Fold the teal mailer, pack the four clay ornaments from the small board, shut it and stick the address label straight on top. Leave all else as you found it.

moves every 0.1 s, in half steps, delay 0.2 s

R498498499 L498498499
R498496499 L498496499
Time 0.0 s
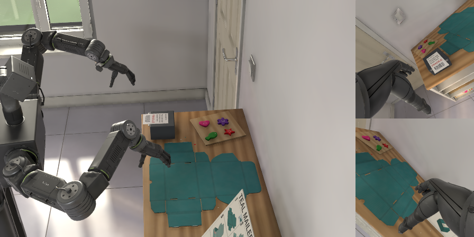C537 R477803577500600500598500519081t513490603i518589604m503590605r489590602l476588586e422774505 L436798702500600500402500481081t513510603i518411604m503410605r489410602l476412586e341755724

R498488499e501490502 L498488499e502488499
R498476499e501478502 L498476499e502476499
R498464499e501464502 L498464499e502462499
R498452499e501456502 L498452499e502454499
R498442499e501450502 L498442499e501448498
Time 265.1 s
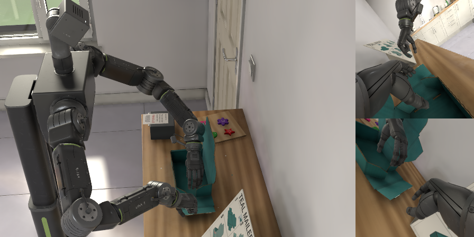C537 R507829542507600503589493545011t513523604i513556605m505537562r491534555l482533550e431764480 L509832584490596475488523597070t512502605i518420605m503420605r489419602l477421590e468775673

hold
R496500501
hold
L499498502
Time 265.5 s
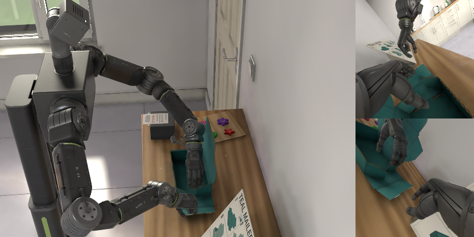C537 R507829542507600503589493545011t513523604i513556605m505537562r491534555l482533550e431764480 L509832584490596475488523596070t512502605i518420605m503420605r489419602l477421590e468775673

hold
hold
Rt500499500i500502500m500500501
Rt500492502i500510502m500501510r500500503l501499501
Rt500480502i500520502m499508527r500501521l501497511
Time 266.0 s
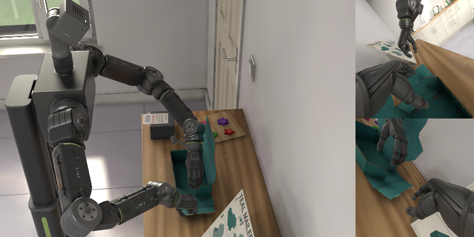C537 R506829542507600503589493545011t513523604i513556605m505537562r491534555l482533550e431764480 L509832585490596475488523596070t512502605i518420605m503420605r489419602l477421590e468775674

Rt500472499i503527499m498532539r498522543l499508532
Rt500474497i502522497m498550532r497544544l495534539
Ri505514497m499545517r498554526l492552526
Ri503508498m500523503l495545507
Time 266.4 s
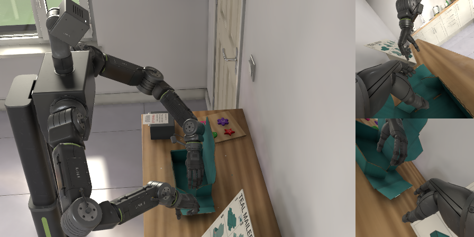C537 R506829542507600503589493545062t513497605i515581606m503563602r490550597l481539581e431764480 L509832585490596475488523596070t512502605i518420605m503420605r489419602l477421590e468775674

Rm501510499l499525496
Rr501506498l501511495
hold
R499504502t500505501i500494501m500493500r500496499l500495503 L499506502
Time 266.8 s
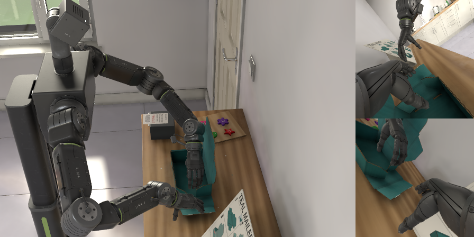C537 R506829542507600503589493545081t513489603i518589604m503589605r489588603l477585587e431764480 L509832585490596475488523596070t512502605i518420605m503420605r489419602l477421590e468775674

R501514504t500511501i500489501m500487500r500490500l500491504 L499516502
R503524503t500514501i500488501m500487500r500488500l500491504 L501530502501498498500
R504532505t500513500i500488500m500488500r500488500l500492503 L501538502
R506536505500498500500i500494500m500497500r500493500l500493502 L502542501
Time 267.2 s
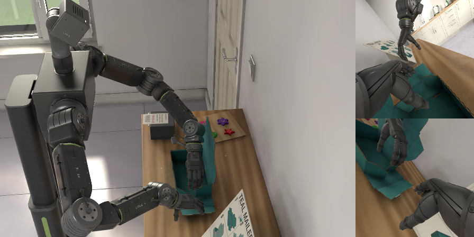C537 R507831542507600503589493545067t513499605i517579605m504578605r490580602l477579590e432766481 L510834585490596475488523596070t512502605i518420605m503420605r489419602l477421590e468776672

R506538505t500510500i500494500m500496500r500493500l500494501 L501540502501498498500
R505536503t500503500i500499500r500498500l500498500 L500536500
R501534504t500505500i500498500m500499500r500496500l500499500 L499530502
R499528504t501518497i500491499m500495499 L497528503499500498500
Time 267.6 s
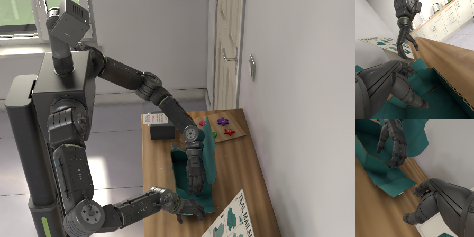C537 R508838543506600504589493546049t513510604i517571605m504573605r490571602l477571592e433770483 L510842585492597476487523597070t512502605i518420605m503420605r489419602l477421590e466780669

R499524504498500501500t499500500i500498500m500498500 L496522501
R499522502t500503500i500497500m500497500 L496520501
R499520502t500490501i500503500 L498518501
R498516501500500500500 L499514502
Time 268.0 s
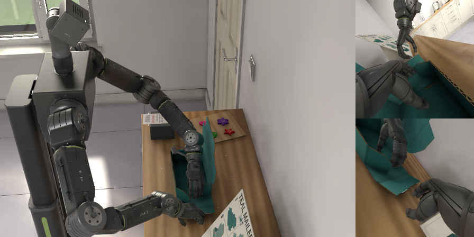C537 R509843543506600503589493546040t512516604i517567605m504570605r490569602l477571592e433773485 L510846584492597476487523596070t512502605i518420605m503420605r489419602l477421590e465782667

R498508501
Rt500498500
hold
hold
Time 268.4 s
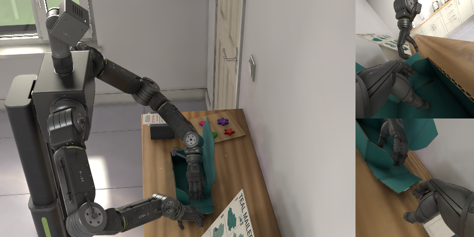C537 R508845543506600503589493546046t513510604i517569605m504569605r490569602l477571592e433774486 L510848585492597476487523597070t512502605i518420605m503420605r489419602l477421590e464783666

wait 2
R498496501
hold
Lt500500499
R499498502
hold
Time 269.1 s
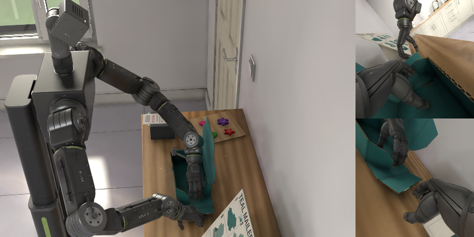C537 R508845543506600503589493546046t513510604i517569605m504569605r490569602l477571592e433774486 L510848585492597477487522597070t513502605i518420605m503420605r489419602l477421590e464783666

hold
L497502505496498499500t500494500i500503500m500503500r500503500l500504501
L496504509491498498500t500489501i500509500m500508500r500508500l500506502
L496506514487500498500t500486501i500512500m500512500r500512500
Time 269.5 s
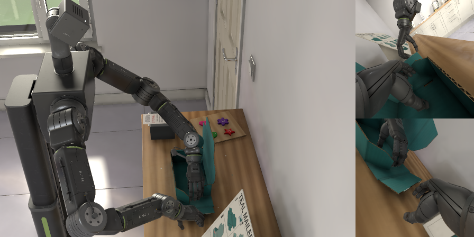C537 R509845543506600503589493546046t513510604i517569605m504569605r490569602l477571592e433774486 L510848585493597476487523597069t513502604i518420605m503420605r489420602l477422591e464783666

L496506514487500498500t500493501i500510500m500510500r500511500l499499500
L495508512487500499500t500494500i500505500m500505500r500505500
R499498504 L496510509487500499500t500495500i500502500m500503500r500503500l499496499
R496488524501500498500 L496512507487500499500t500495500i500501500
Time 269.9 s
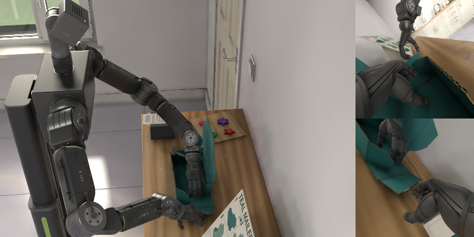C537 R508845543506600503589493546046t513510604i517569605m504569605r490569602l477571592e433774486 L510848587494596471487528595050t513494605i518432605m503432605r489431602l477427592e463785668

R493476548 L494512508489500499500t500493500i500504500m500502500
R491458563504494493500 L494512508489500499500t500479498i500511499m500506499l500501500
R492444565505488490500 L493512506t501471494i500515497m500508498
R492436567509480487500 Lt501479496i500508498m500505498
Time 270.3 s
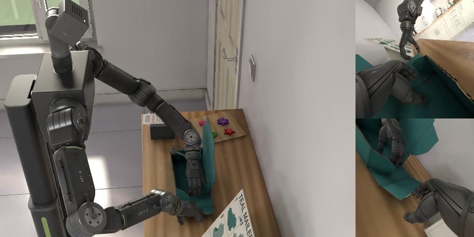C537 R508841549508600504588491546046t513510604i516568605m504569605r490569602l477571592e433776487 L510848588494594466487533593039t513488604i518437605m503435605r489433602l477425592e460787670

R492436567509474487500e518486499 L498502501t500496499i500499500m500499500l500501500
R492446565509470487500 Lt499520504i500488502m500494501l500506500
R492460560507470490500 L497498503498500499500t499521504i500488502m500494502l500505500
R496476543505478494500 Li500489501m500496501
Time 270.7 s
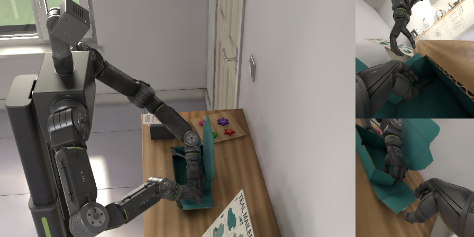C537 R507831561514598510580482557046t513510604i517569605m504569605r490569602l477571592e435774487 L510849588494593463487536593020t513472602i518442604m503437604r489433602l477428592e459789669

Lt499515502i500493501
Lt499516502i500495500
Lt499518502
Lt498520502
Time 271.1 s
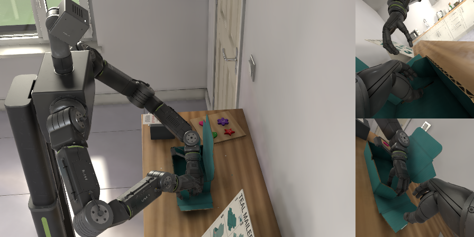C537 R507828566515598514574479564046t513510604i517569605m504569605r490569602l477571592e438774488 L510849588495593463487537592033t514478603i518432606m503434605r489433602l477431592e459789669

Lt498521501i500499500
Lt498522500
R499500504 Lt498523500i500501500
Lt498524500
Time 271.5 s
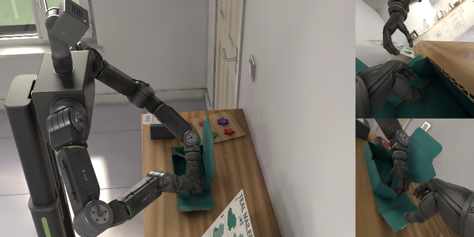C537 R506828566515598514574479564046t513510604i517569605m504569605r490569602l477571592e438774488 L510848588495593463487537592036t514480604i517431605m503434605r489433602l477431592e459788669

Lt498525500i500502500
Lt498526499
Lt497527499i500502500
Lt497527498
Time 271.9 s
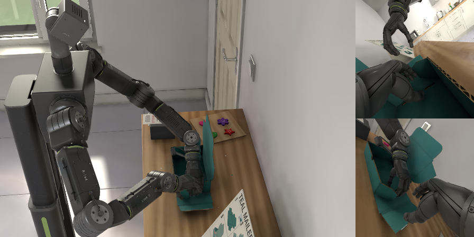C537 R506828566515598514574479564046t513510604i517569605m504569605r490569602l477571592e438774488 L510848588495593463487537592038t513483604i517432605m503434605r489433602l477431592e459788669

hold
R499500496501504502500 L498506507t498533494i500492500m500492500r500492500l500493500
R499502484504510507500 L498492507t498538491i500486500m500486500r500486500l500490498
R499502473505518511500 L496476509t499543488i500481500m500483500r500485500l500488497e509486523
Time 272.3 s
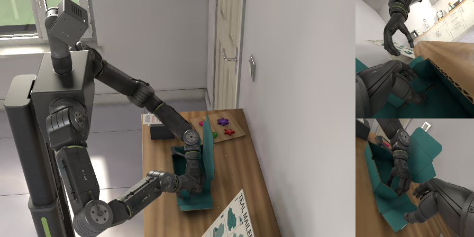C537 R506828566515598514574479564046t513510604i517569605m504569605r490569602l477571592e438774488 L510847588495593463487536592044t513489605i517433605m503432605r489432602l477429592e459788669

R497502468506522513500 L496462509501500502500i501484499r500489500l500492496
R496500466506524513500 L495454504501504504500t501508496i500494499
R493500462506524513500 L489460499507506504500t500491504i500501500
R495502462508524512500 L486474496512510505500t500486505
